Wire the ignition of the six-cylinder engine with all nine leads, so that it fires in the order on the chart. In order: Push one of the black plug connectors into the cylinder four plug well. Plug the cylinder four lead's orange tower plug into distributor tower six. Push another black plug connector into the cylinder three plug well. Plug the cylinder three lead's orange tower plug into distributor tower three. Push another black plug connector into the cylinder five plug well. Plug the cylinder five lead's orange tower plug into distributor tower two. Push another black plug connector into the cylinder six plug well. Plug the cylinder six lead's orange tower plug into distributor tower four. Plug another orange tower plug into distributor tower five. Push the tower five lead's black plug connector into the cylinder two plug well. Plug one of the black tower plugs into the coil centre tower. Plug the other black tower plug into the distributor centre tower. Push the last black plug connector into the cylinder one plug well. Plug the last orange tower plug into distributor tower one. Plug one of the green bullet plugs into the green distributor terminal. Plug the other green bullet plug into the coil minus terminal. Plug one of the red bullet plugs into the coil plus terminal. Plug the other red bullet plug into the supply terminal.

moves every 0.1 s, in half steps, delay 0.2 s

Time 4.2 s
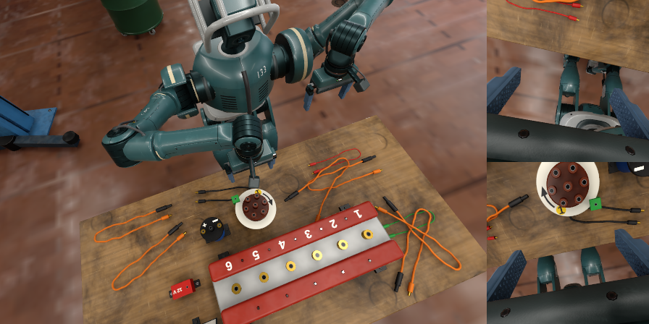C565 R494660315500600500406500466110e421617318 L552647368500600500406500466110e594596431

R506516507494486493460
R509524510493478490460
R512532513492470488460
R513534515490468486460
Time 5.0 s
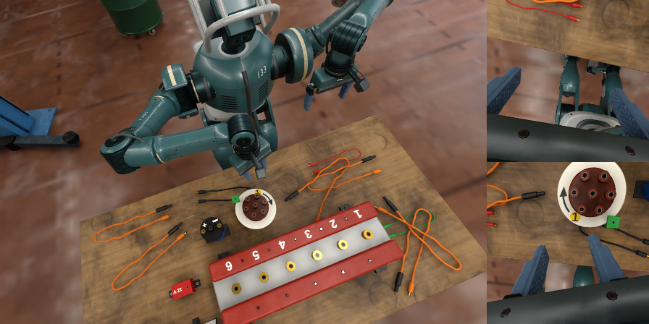C565 R498669320515599492422507438045e416623316 L552647368500600500406500466110e594596431

R515534516491466484500e480524498
R513534517491468484500
R513534517489468485500
R513534517489468485500
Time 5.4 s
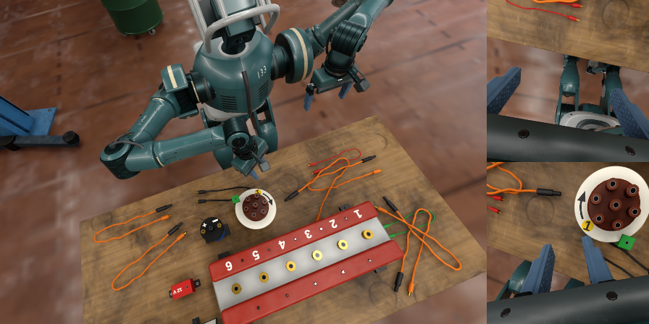C565 R501677323528596490441509420035e413628315 L552647368500600500406500466110e594596431

R513534517490468486500
R513534517490466486500
R513534517489466485500
R514534519489466485500
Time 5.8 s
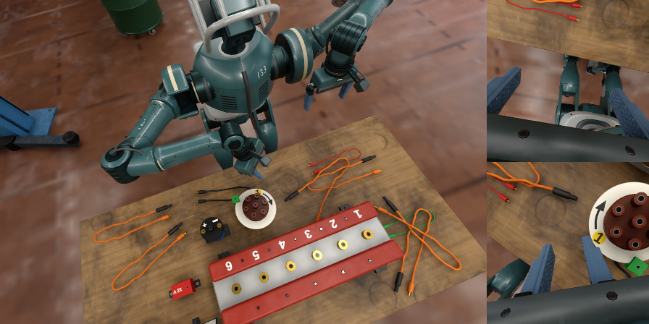C565 R504684327540591491463508407035e409634314 L552647368500600500406500466110e594596431

R514532519489468485500
R513532517490468486500
R512532519490468486500
R512534519490468486500
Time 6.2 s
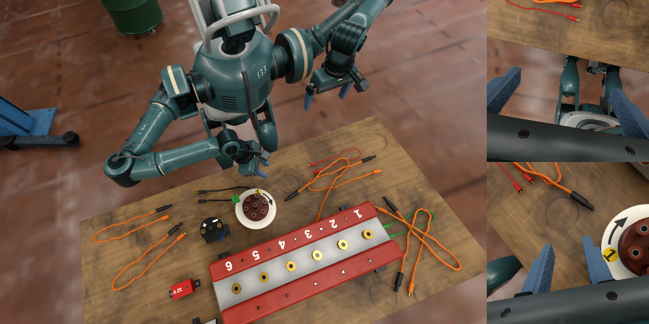C565 R507691331552585496488503401035e406642314 L552647368500600500406500466110e594596431

R512530517492470486500e490524503
R511526515492474488500
R507518510493482492500
R506512507497490497500
